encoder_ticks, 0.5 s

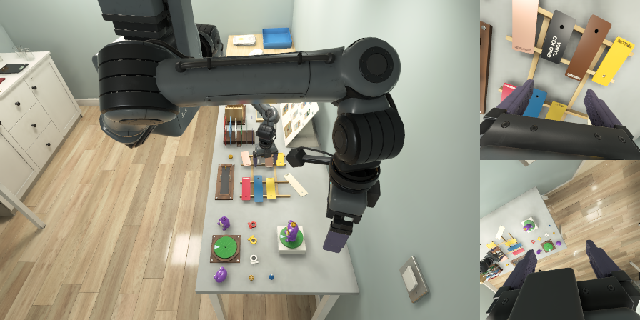R joints 142 32 -144 76 -83 45 116, 541 -374 659, 0 0 -100, 0 -100 0, 94. L joints -2 44 -35 98 -60 -51 35, 275 283 73, -1 0 -100, 90 44 0, 94. Torso joints 742. Base. Camera 468 -675 1109, -23 66 -72, 96 28 -5
3663,2407,415,2913,1100,2564,3371,94,2022,2544,1652,3165,1364,1468,2441,94,742,0,0,2048

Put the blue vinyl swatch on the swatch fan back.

3663,2407,415,2913,1100,2564,3371,94,2029,2437,1605,3163,1383,1353,2349,94,742,0,0,2048
